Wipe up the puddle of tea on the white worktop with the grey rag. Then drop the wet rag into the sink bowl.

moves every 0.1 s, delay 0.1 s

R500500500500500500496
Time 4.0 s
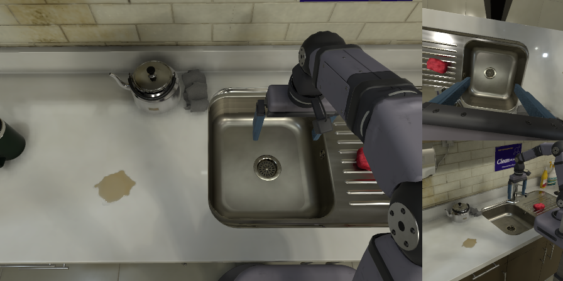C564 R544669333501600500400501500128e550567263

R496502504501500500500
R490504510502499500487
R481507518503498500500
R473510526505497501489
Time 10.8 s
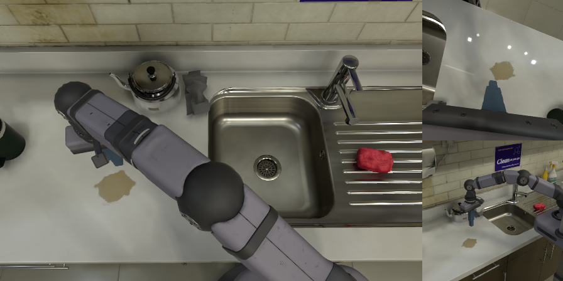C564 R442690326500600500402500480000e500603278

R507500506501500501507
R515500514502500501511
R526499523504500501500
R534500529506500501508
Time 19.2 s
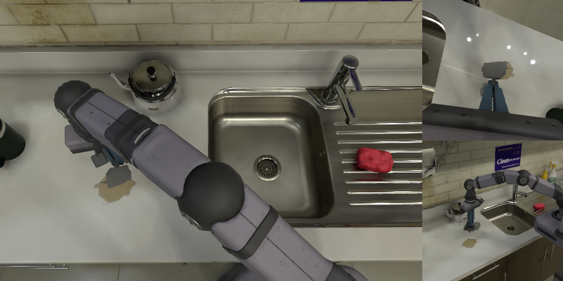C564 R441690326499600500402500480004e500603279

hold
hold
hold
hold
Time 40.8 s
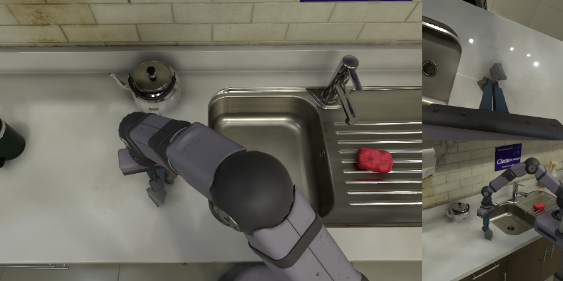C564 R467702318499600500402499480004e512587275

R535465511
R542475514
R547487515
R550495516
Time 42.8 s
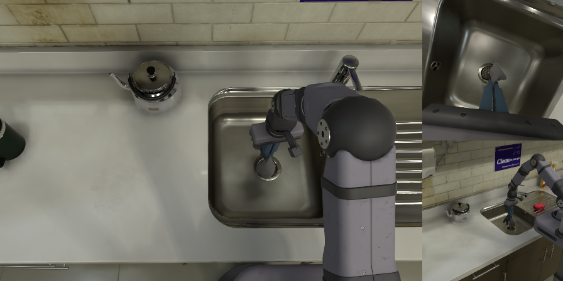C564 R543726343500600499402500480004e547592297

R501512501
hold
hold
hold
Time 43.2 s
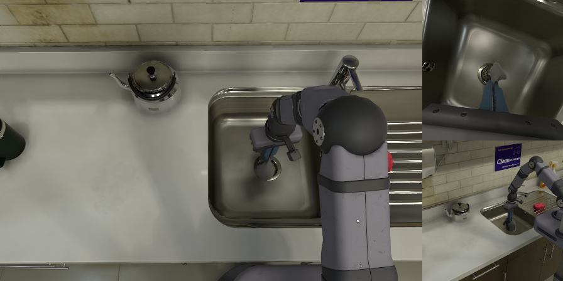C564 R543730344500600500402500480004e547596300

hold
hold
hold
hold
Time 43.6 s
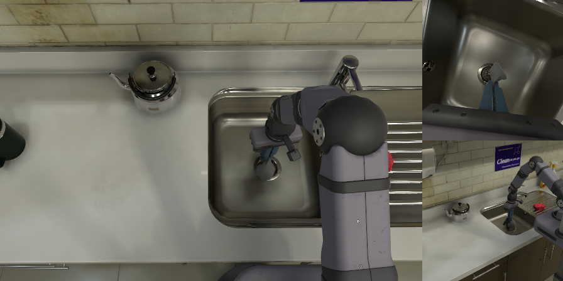C564 R543730344500600500402500480004e547596300

hold
hold
hold
hold
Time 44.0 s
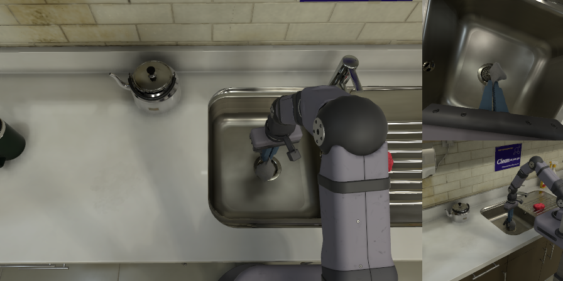C564 R543730344500600500402500480004e547596300

hold
hold
hold
hold
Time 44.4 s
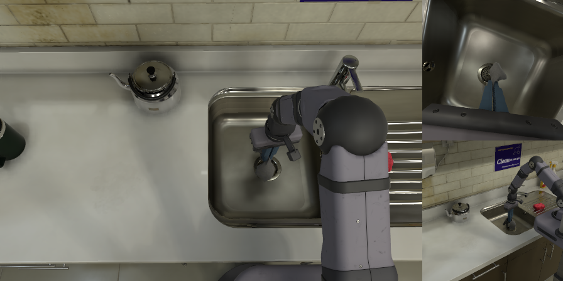C564 R543730344500600500402500480004e547596300

R500500500500500500540
R500500500500500500540
R500500500500500500540
R500500500500500500536
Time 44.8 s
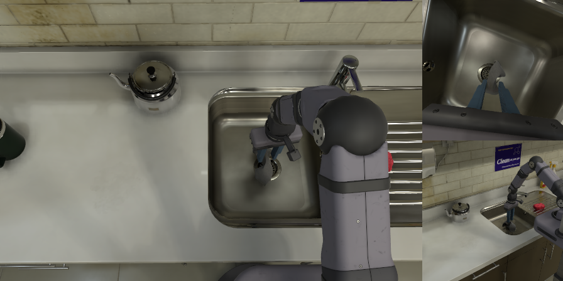C564 R543730344500600500402500480044e547596300

hold
hold
hold
hold
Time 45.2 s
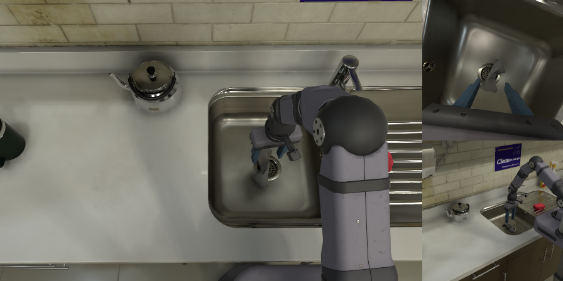C564 R543730344500600500402500480070e547596300

R500495499
R500487499
R500475498
R500462497
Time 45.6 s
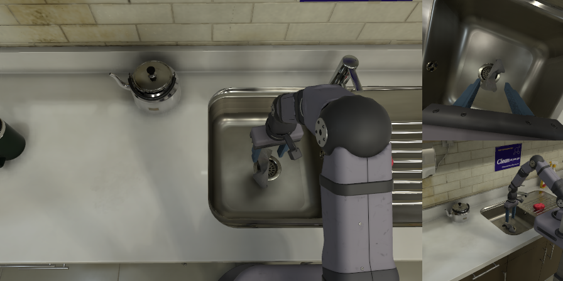C564 R543726343500600500402500480070e547594298

R500453497
R500450496
R500450496
R500451496
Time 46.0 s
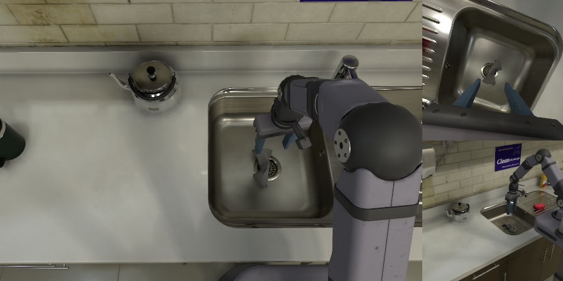C564 R543706342500600501402500480070e548583288

R500459497
R500470498
R500482499
R500493500
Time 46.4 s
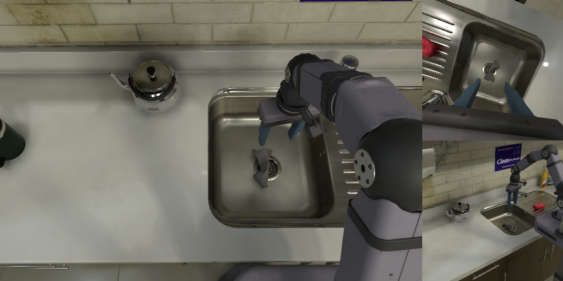C564 R543690341500600500402500480070e549575279

hold
hold
hold
hold
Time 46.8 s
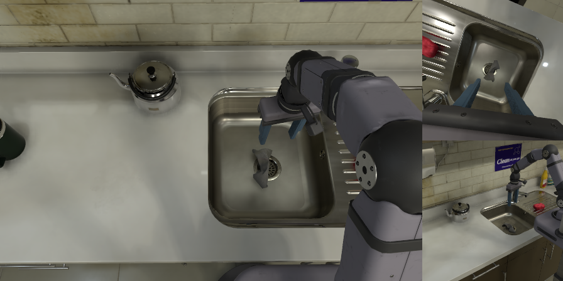C564 R543689341500600500402500480070e549574278

hold
hold
hold
hold
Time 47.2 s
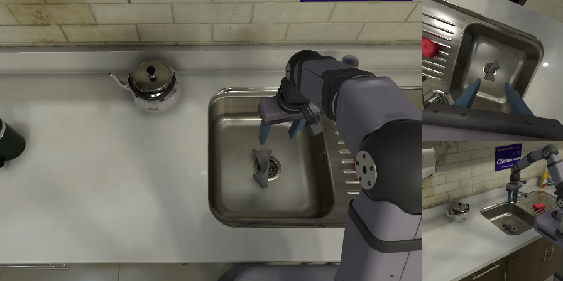C564 R543689341500600500402500480070e549574278

hold
hold
hold
hold
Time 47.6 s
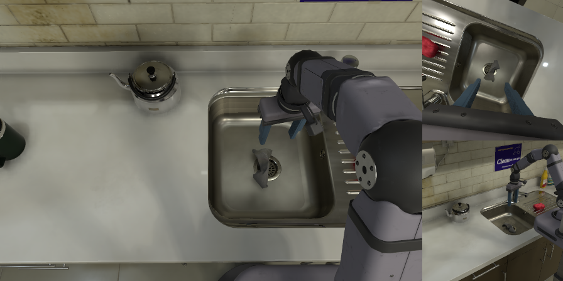C564 R543689341500600500402500480070e549574278

hold
hold
hold
hold
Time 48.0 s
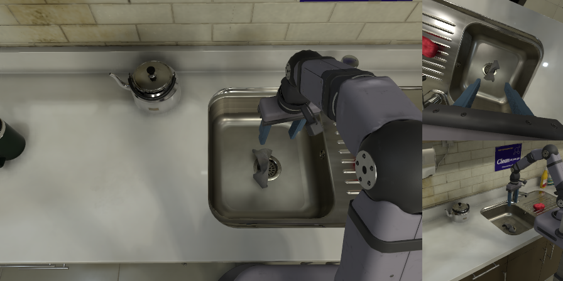C564 R543689341500600500402500480070e549574278

done
